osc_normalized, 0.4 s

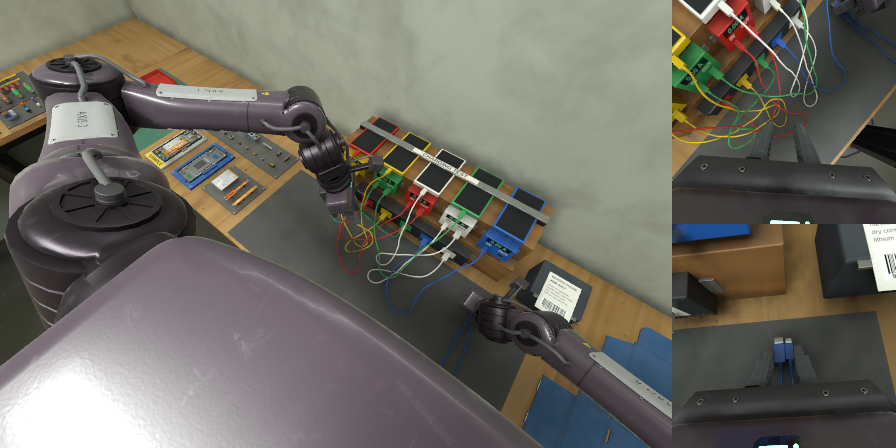R 507 -120 838, 50 -1 -87, -1 -100 0, 27. L 426 246 1019, 20 -28 -94, -82 -57 0, 28. Base. Camera 109 45 1584, 40 33 -86, 63 -78 0

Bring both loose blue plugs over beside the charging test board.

[0.039, 0.002, -0.006, 0.000, 0.000, 0.000, 0.63, 0.000, 0.000, 0.000, 0.000, 0.000, 0.000, 0.49, 0.000, 0.000, 0.000]
